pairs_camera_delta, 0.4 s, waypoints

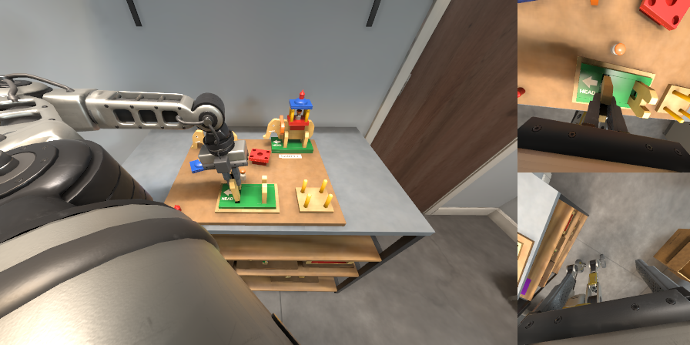R 433 143 81, 0 71 71, 72 49 -49, 110. L -71 25 495, 14 70 70, 99 -10 -10, 14. Base. Head 44 45. Camera 1318, 0 -71 -71

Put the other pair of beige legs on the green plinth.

L: position x=+0 y=+6 z=+6 rotation rx=+0.5 ry=+0.4 rz=+0.3 grip=-14 | base forward=+0 left=+0 turn_left=+0.0
